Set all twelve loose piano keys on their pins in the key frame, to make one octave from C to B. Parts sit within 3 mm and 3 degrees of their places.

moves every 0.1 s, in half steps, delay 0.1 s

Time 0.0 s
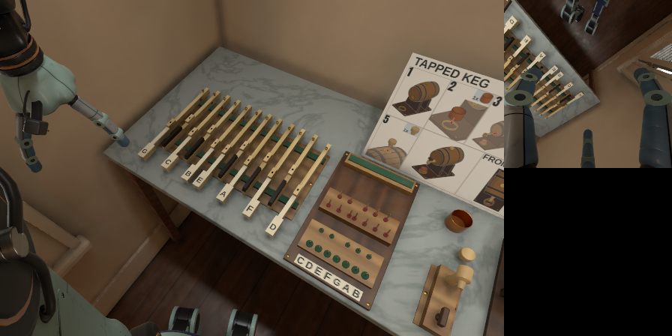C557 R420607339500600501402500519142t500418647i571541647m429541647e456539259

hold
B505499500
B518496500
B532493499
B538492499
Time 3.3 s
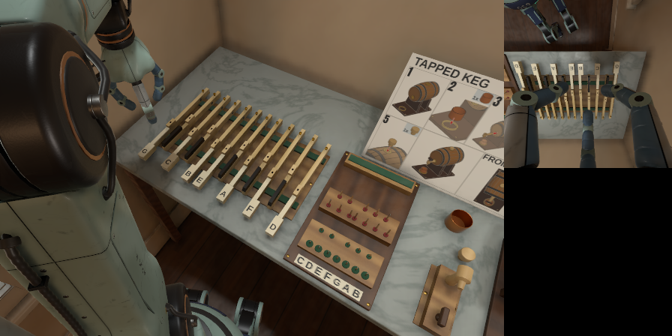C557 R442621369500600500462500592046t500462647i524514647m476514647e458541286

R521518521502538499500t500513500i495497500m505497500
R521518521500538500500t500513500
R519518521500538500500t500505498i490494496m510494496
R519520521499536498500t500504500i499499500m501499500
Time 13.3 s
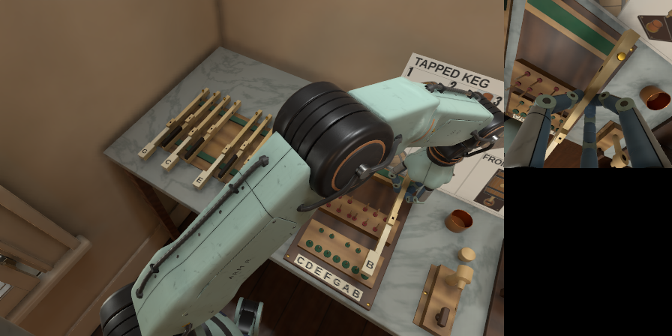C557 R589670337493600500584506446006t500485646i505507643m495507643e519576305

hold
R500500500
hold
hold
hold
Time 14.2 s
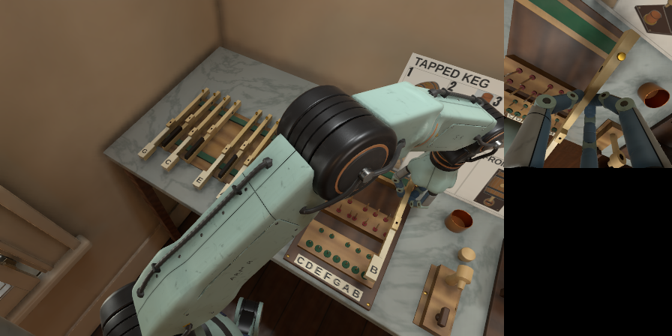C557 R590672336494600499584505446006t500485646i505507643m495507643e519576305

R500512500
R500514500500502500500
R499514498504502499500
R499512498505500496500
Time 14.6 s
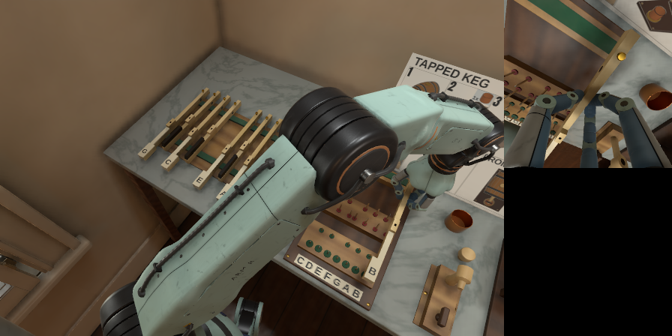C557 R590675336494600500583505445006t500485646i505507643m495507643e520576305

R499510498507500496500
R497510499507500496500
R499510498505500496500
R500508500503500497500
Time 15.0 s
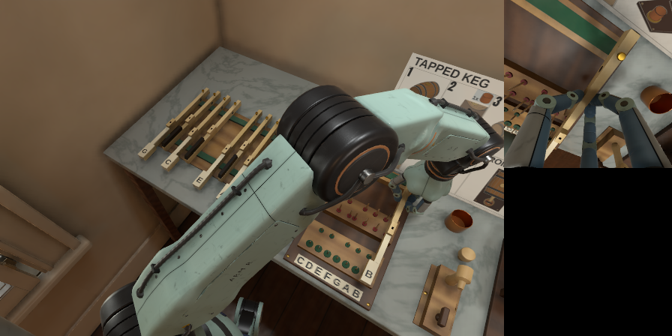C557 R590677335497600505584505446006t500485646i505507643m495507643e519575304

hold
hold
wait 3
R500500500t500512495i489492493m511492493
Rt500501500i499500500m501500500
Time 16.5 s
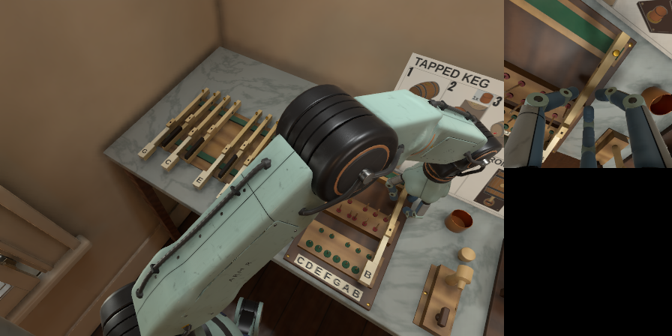C557 R590678335498600505584504445029t500476646i518511646m482511646e519574304

hold
hold
R500484500t500502499i498499499m502499499
R495470504t500507498i492495497m508495497
R471466521t500502499i497498499m503498499
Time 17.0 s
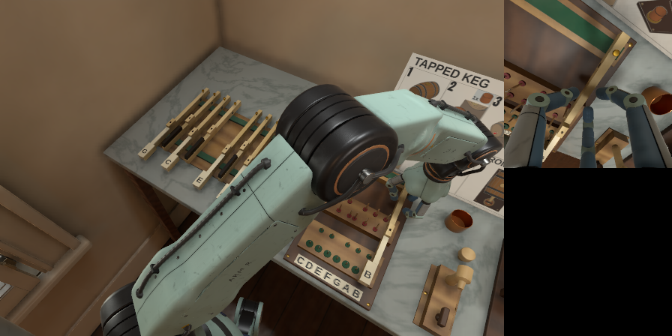C557 R590676336498600505584504445029t500477646i519511646m481512646e518574304

R444474542t500507497i491495496m509495496
R424484559497500499500t500498501i504502502m496502502
R416496566496500499500t500498502
R412502569496500499500
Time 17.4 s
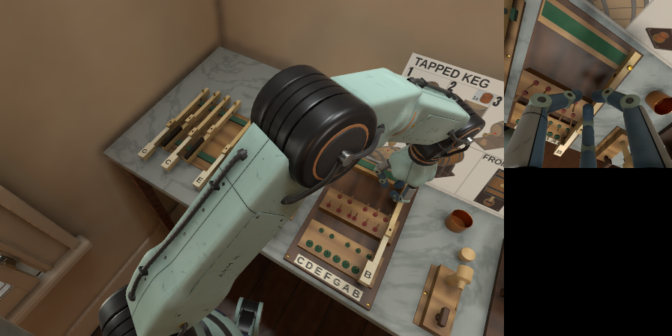C557 R577671345499600504584503445018t500481645i514508644m486508644e508567308

R412504569
R414502568497502499500
R414504568
R414508566498500501500
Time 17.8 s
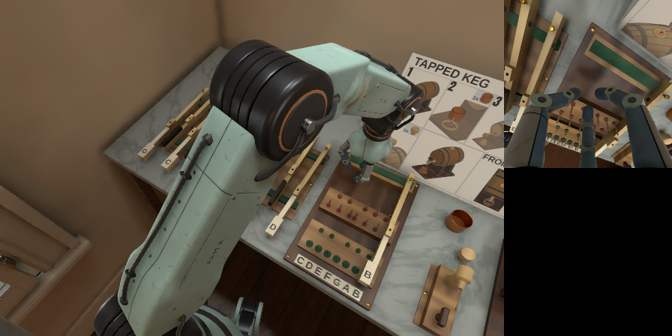C557 R560671359500600502583501445026t500479647i518510646m482511646e500565312

R414512566498500501500
R421518562
R427522556
R448520541
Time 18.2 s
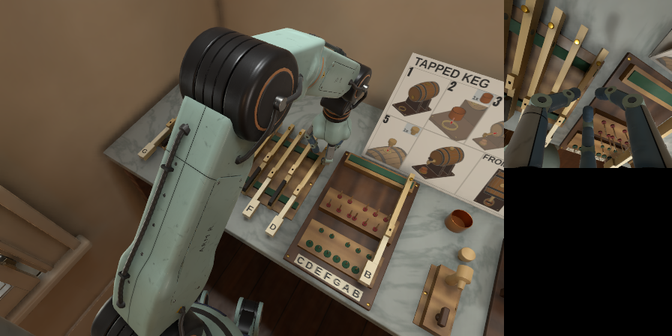C557 R542674373500600500583500445026t500479647i518510646m482511646e492565318

R468514525
R485508511
R495504504500500500500
hold
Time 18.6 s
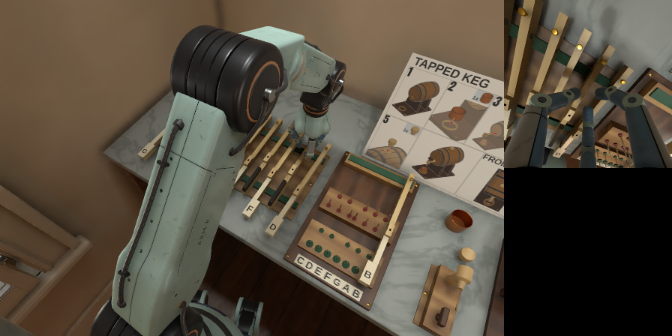C557 R534677380500600500583500445026t500479647i518510646m482511646e490566322

hold
hold
R502508499
R502520499
R500534500
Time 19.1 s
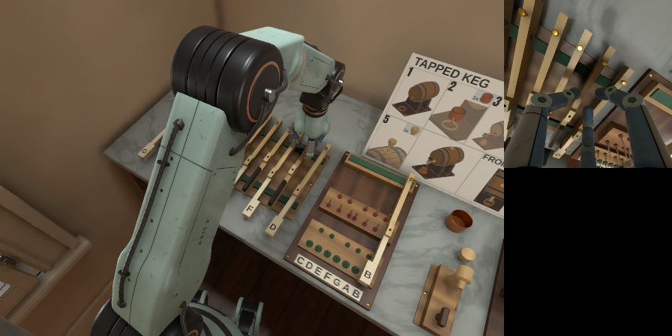C557 R534679380500600500583500445026t500479647i518510646m482511646e490567323

R500540500
R499534498
R500522500
R500512500
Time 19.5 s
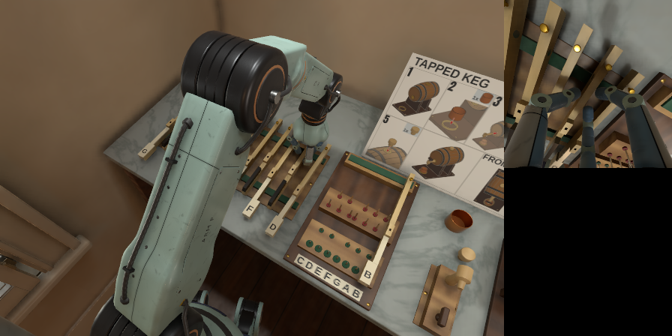C557 R534686380500600500583500445026t500479647i518510646m482511646e492570325

hold
hold
Rt500505500i496498500m504498500
hold
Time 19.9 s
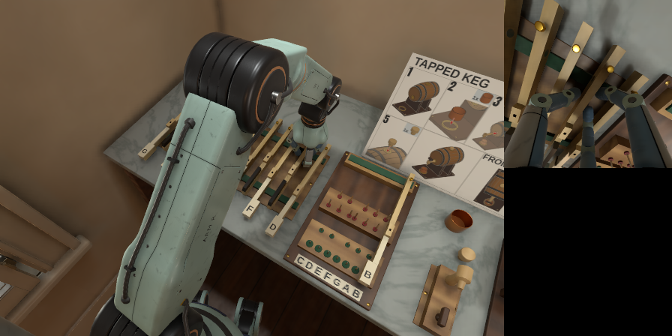C557 R534687380500600500583500445025t500479647i518510646m482511646e492570325

Rt500505500
Rt500505500i496498500m504497500
Rt500500499i496497500m504497500
Rt500500499i496497500m500499500
Rt500507497i494496497m506496497
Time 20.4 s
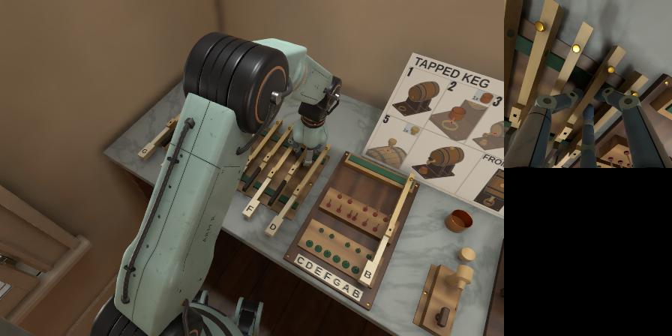C557 R534687380500600500583500445017t500483647i514509647m486508647e492570325

Rt500518492i485490490m516490490
Rt500526486i476485481m526484481
Rt500527484i476483479m525483479
Ri482483484m518483484
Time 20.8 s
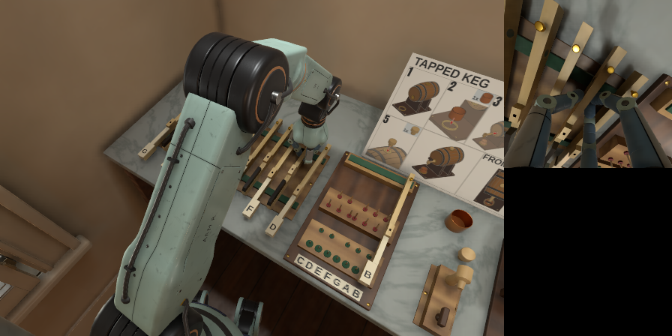C557 R534687380500600500583500445007t500485646i506508643m494508644e492570325

Rt500524486i484483485m516483485
R500498500t500523487i481485484m519485484
R500490500m518485484
R500478500i482485485m518485485
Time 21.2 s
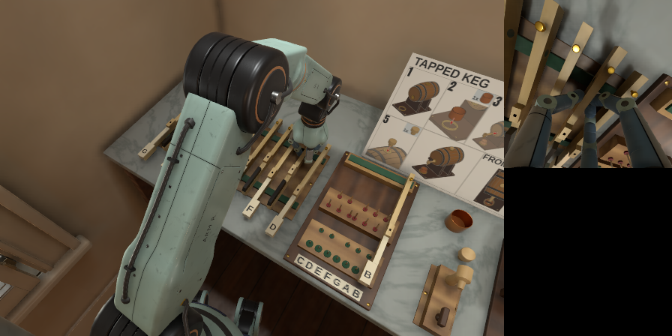C557 R534686380500600500583500445006t500486646i505508643m495508643e492570325

R500462500t500522487
R500452500t500522488i483485486
R500458500m517486486
R500472500
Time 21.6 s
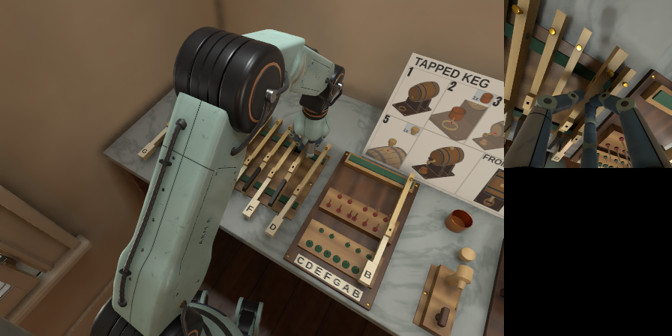C557 R534678380500600501583500445006t500486646i505508643m495508643e490567322

R500486500t500521488i484486486
Ri484486487m516486486
Rt500518490i485486488m515486487
R500500500t500514493i489488491m512488490
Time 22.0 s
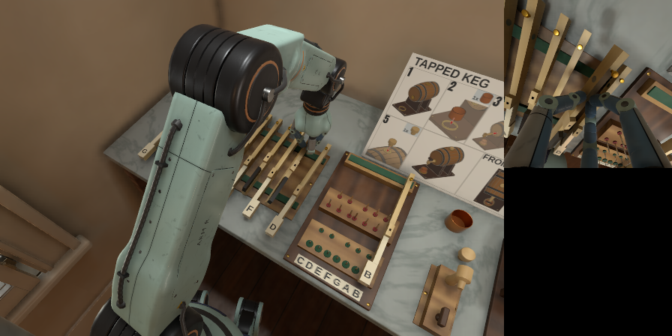C557 R534676380500600500583500445005t500488645i505509643m494508644e489565321

Rt500510495i494491494m507491494
Rt500506498i499494498m502494498
Rt500503499i502496500m499495499
R500500500495500497500
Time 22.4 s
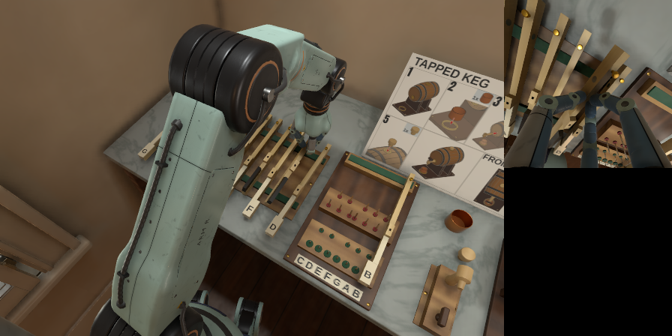C557 R534676380500600500583500445006t500488646i506509644m494509644e489566321

R500502500489500493500
R501502502486500490500
R503502503485498486500
R501504504483498484500
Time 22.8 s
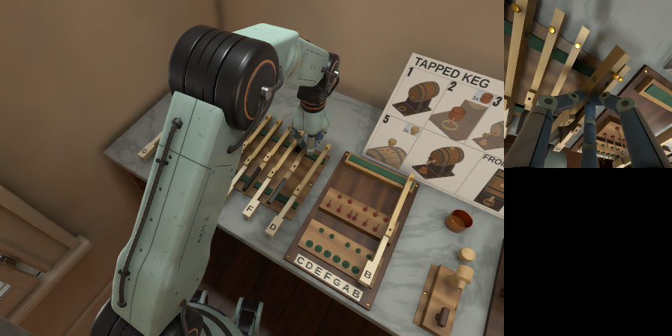C557 R535676380506600493583491445007t500487646i506508644m492508645e489567323

R501504502481500485500
R501504502481500485500
R503502501483500484500
R501504502483498484500
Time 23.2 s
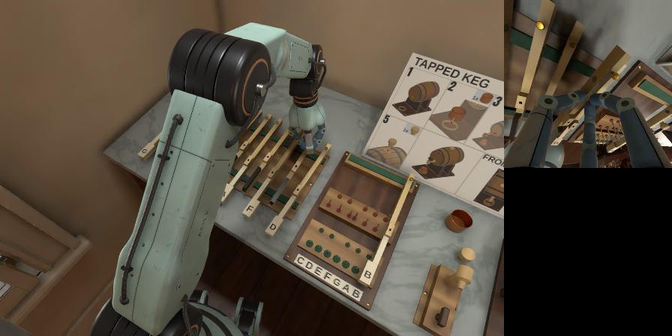C557 R535677380518596478581473448007t500487646i506508644m492508645e486572329

R501504502483498484500
R501504502486500488500
R501502502489500491500
hold
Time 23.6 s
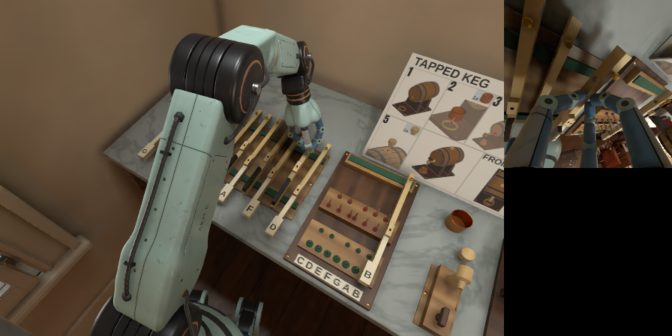C557 R536677380526591469579461452007t500487646i506508644m492508645e485575332

hold
hold
hold
hold
R500508500494500502500
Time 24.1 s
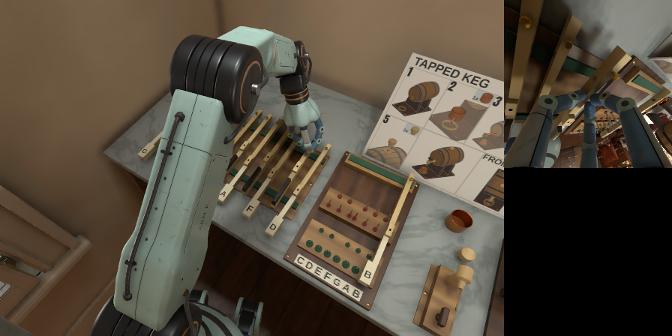C557 R536678380527590467578459453007t500487646i506508644m492508645e485576333

R501518502490498501500
R501528504488498502500
R501528502490498501500
R500524500494498502500
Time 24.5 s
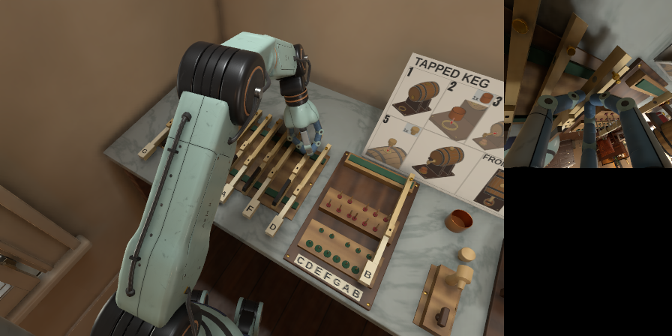C557 R536683380526588461579457457007t500487646i506508644m492508645e486582337

R498516501
hold
hold
R500500500
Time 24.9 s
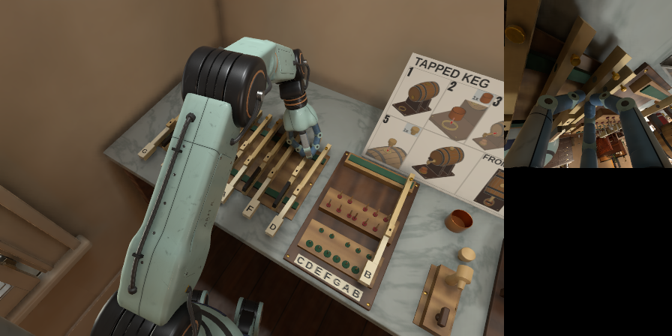C557 R536685380526588460580457457007t500487646i506508644m492508645e487584338

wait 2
Rt500501498i504498500m498498499
Rt500495500i509502502m492501501
Rt500491501i513504503m488503502
Rt500491501i513504503m489504502
Ri513503502
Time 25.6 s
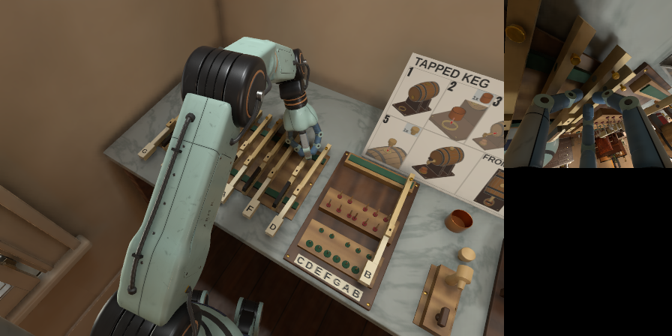C557 R536685380526588460580457457024t500479647i516511646m483510646e487584338

Ri509501501
Ri504500500
Ri499500500
Ri497499500
hold
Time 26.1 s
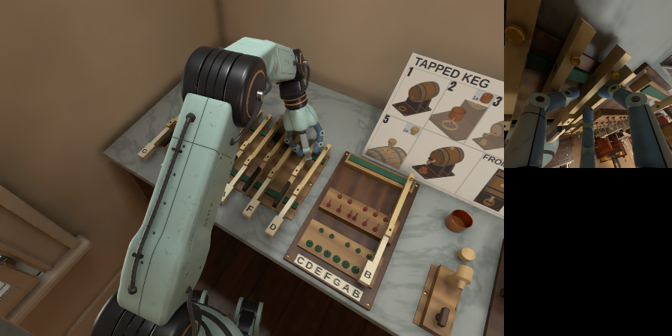C557 R536685380526588460580457457032t500476647i522512647m480512646e487584338

hold
R500488500t500502499i497498499m503499499
R500476500t500507497i491495496m509495496
R501474497508502504500t500512495i486492493m515492493
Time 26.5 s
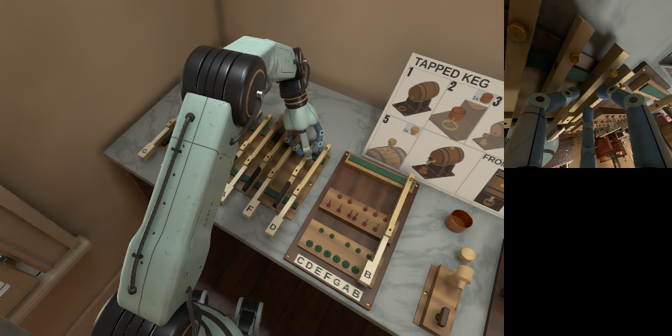C557 R536682380526588460580457458026t500478646i518510646m482510645e486582338

R503482497515502508500t500513495i484491492m516491492
R503488495516502512500t500497502i501501502m498501502
R503492495516502512500t500492505i510506506m489506506
R503494497518502511500t500490504m488507506
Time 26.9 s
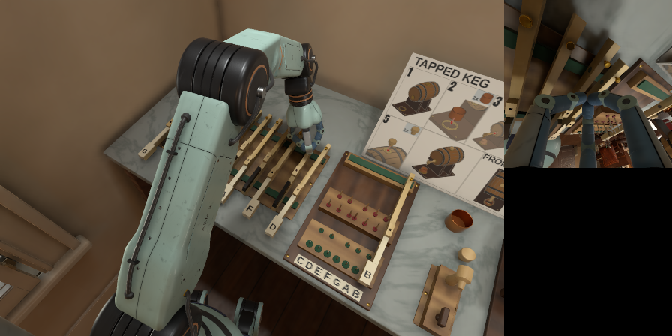C557 R536679380520593469581466453007t500486644i509505642m491505642e487577334

R503494497518502511500
R503494495518502511500
R503496495518502511500
R503496495516502512500
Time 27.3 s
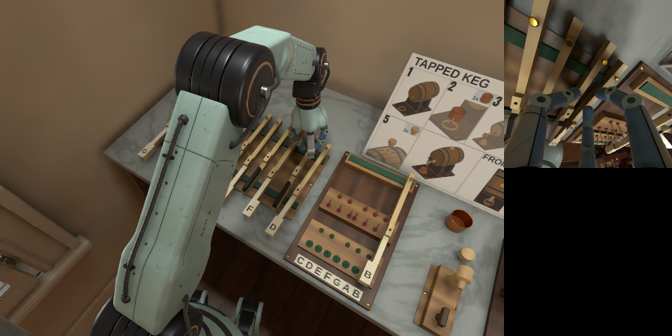C557 R536678379511598483583481447027t500478646i518511647m481511646e489571327

R503496497516502512500
R503498497518500511500
R503498497518500511500
R501496496514502510500
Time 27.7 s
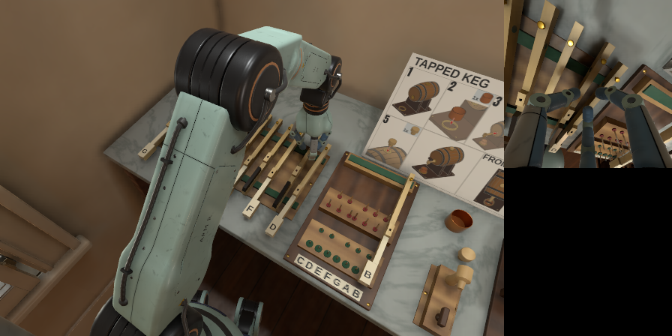C557 R537678379503600496584495445027t500478646i518511647m481511646e490567323

R501498497509502508500
hold
R502500499
hold
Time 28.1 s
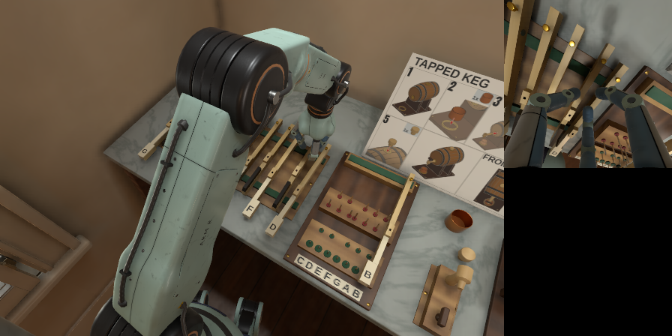C557 R537677378500600500583500445027t500478646i518511647m481511646e491567322

hold
hold
R498510501
R499522503502498499500
R499532503
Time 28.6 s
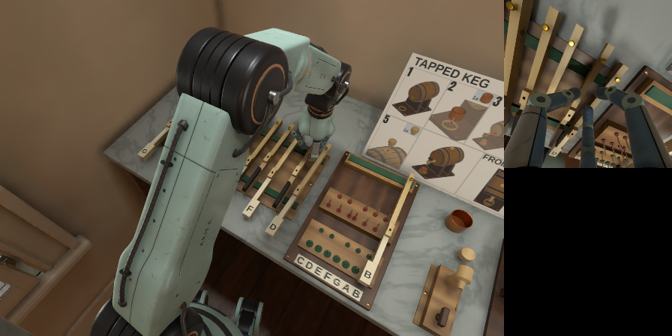C557 R537679378500600500583500445027t500478646i518511647m481511646e491568322

R498536501500498500500
R500532500
R500524500
hold
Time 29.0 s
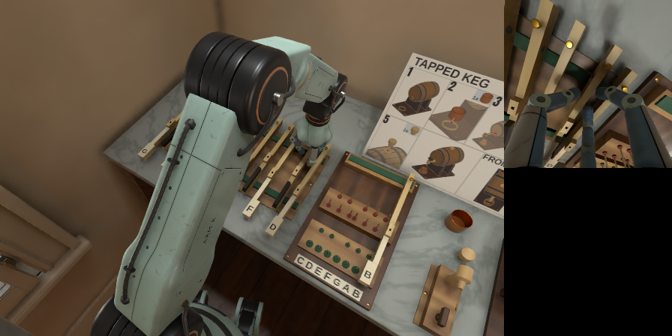C557 R537685379500600500584500446027t500478646i518511647m481511646e493570324

hold
R500500500t500505500i495497499m505497500
Rt500510500m508495500
Rm504498500
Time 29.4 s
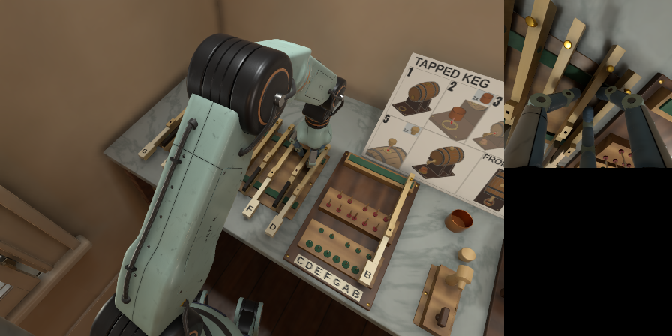C557 R537687379500600500584500446023t500480646i517510647m483510647e493571325

Rt500499500i496497500m504498500
Ri496497500m499500499
Rt500502499i499499499m501498499
Rt500514495i489493493m512492493
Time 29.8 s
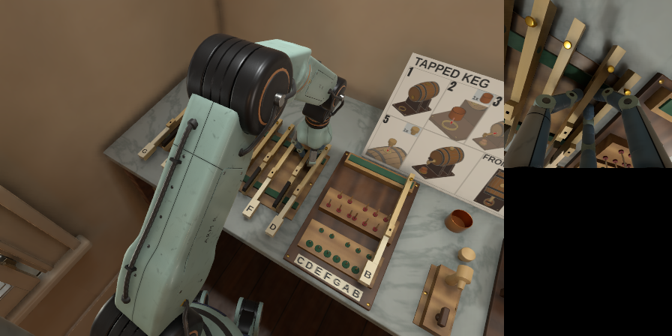C557 R537687379500600500584500446017t500482647i513508647m486509647e493571325

Rt500523490i479487485m523486485
Rt500527484i473482478m529482477
Rt500526484i479483482m522482481
R500498500t500525485i483483485m518483484
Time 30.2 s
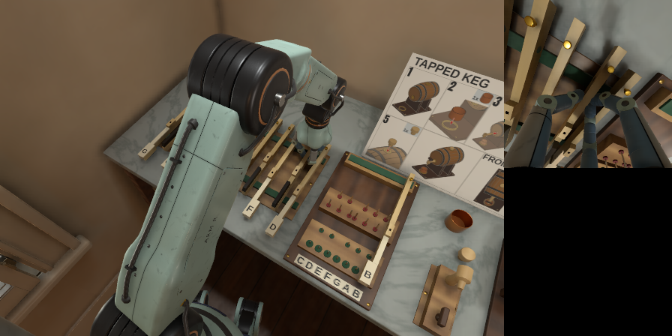C557 R537687379500600500584500446006t500485646i506508643m495508643e493571325

R500488500t500524486i482485484m519484484
R500476500t500523487i482485485m518485485
R500462500i483486486
R500454500t500522487
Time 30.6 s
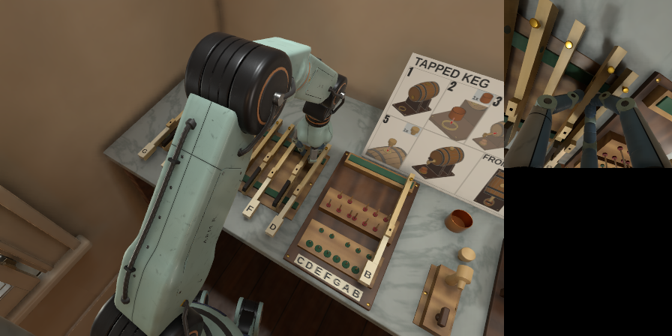C557 R537683379500600500584500446006t500485646i506508643m495508643e492568323

R499458498t500522488m517485486
R499472498i484486487
R500486500m517486486
R501496502
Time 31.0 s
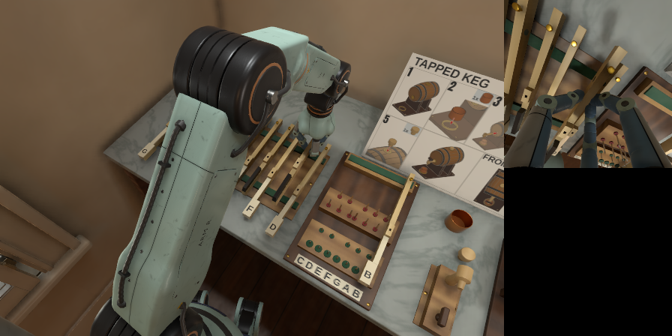C557 R536675378500600500584500446006t500485646i506508643m495508643e490566321

Rt500521488
Ri485487487m516486487
hold
Ri485487488
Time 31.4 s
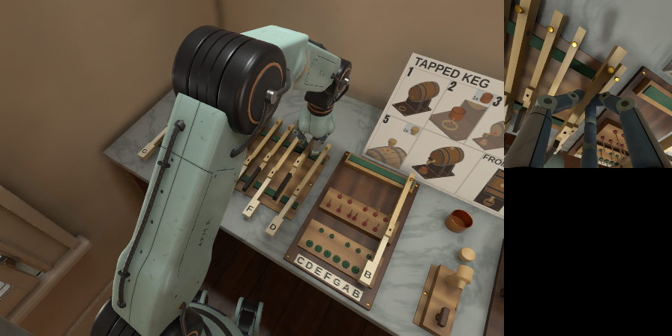C557 R537675379500600500584500446006t500485646i506508643m495508643e490566321

R502498499
R502486499
R507474496
R527466479
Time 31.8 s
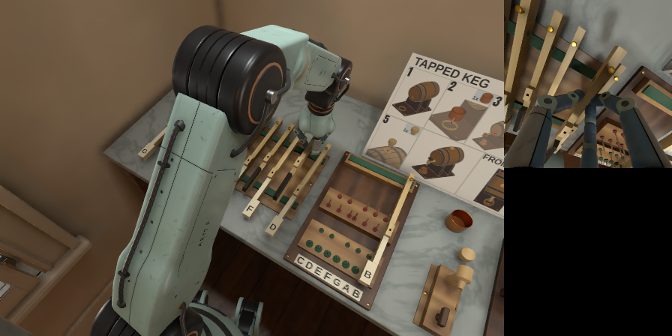C557 R537674379500600500584500446006t500485646i506508643m495508643e490565321

R550466464501500502500
R569478452499500504500
R580494446499500504500
R585502442
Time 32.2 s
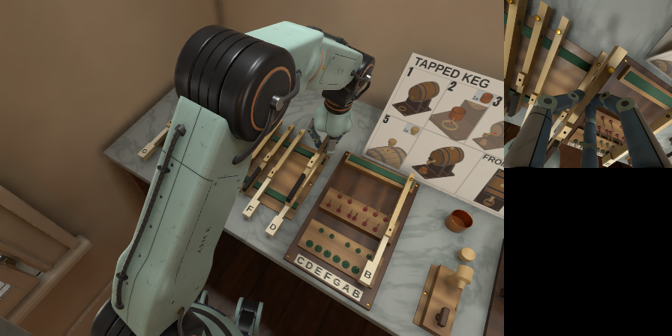C557 R546668372499600500584501446006t500485646i506508643m495508643e493564316

R585500442501500502500
R585500442501500504500
R585500442
R584502441499502503500
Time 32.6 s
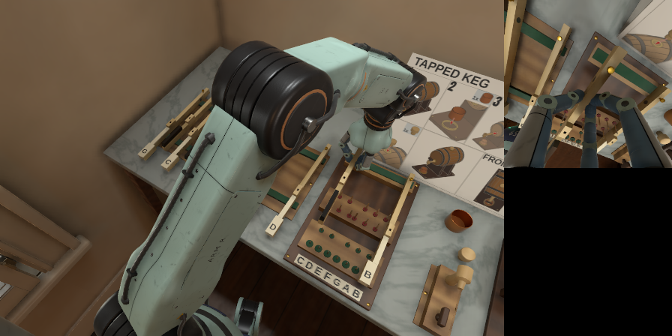C557 R567668357496600501584504446006t500485646i506508643m495508643e506568311

R581502444501502502500
R576506447501500502500
R567510452
R550510466
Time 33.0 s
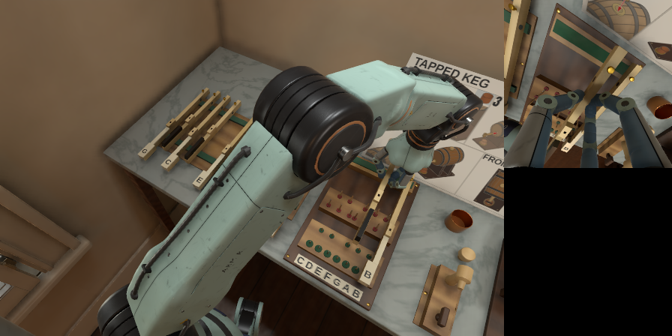C557 R584669345494600502583506445006t500485646i506508643m495508643e516574307

R530508480
R514504491
hold
hold
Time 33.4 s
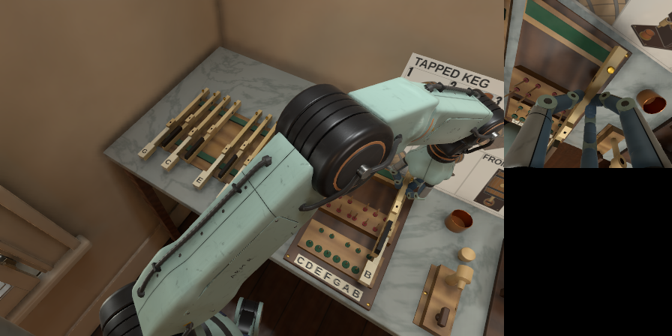C557 R589670341494600501583506445006t500485646i506508643m495508643e519576306

hold
hold
R500506500
R500514500
R499516503
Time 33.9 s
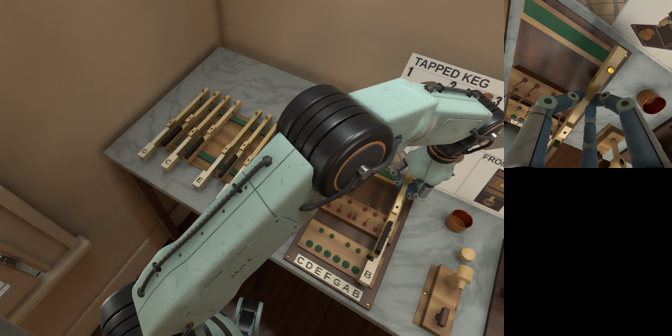C557 R589672341494600501583506445006t500485646i506508643m495508643e519577307

R499516503
R499514498503500497500
R499514498505500496500
R499512498507500496500
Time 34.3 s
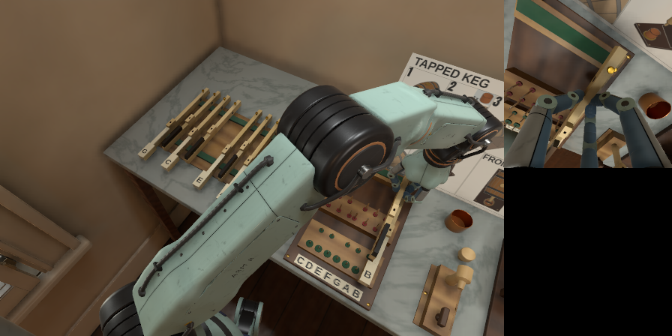C557 R589675341495600503584505445006t500485646i506508643m495508643e519577307

R499512498507500496500
R499510498507500496500
R499508498505500496500
hold
